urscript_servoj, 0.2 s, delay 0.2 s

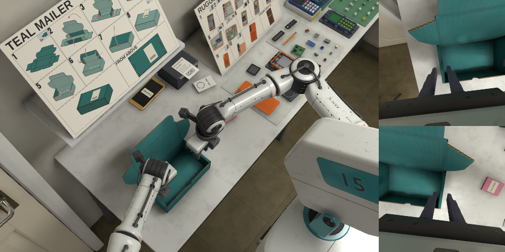R joints 91 22 -94 95 85 -85 73, 480 -59 901, 10 0 -99, 1 -100 0, 30. L joints 108 35 -116 103 96 -69 66, 479 153 902, 11 0 -99, 1 -100 1, 30. Torso joints 346. Base. Camera 134 371 2100, 32 -35 -88, -73 -68 0
servoj([1.5944, 0.3836, -1.6401, 1.6546, 1.4873, -1.4781, 1.2677]) # right
rq_move(195) # right
servoj([1.8894, 0.6036, -2.0172, 1.7982, 1.6753, -1.2130, 1.1460]) # left
rq_move(195) # left
set_torso([0.346])
set_base([0.000, 0.000, 0.0000])

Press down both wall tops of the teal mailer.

servoj([1.6043, 0.4175, -1.6351, 1.6673, 1.4986, -1.4870, 1.2487]) # right
servoj([1.9181, 0.6335, -2.0408, 1.8005, 1.6977, -1.2087, 1.1066]) # left
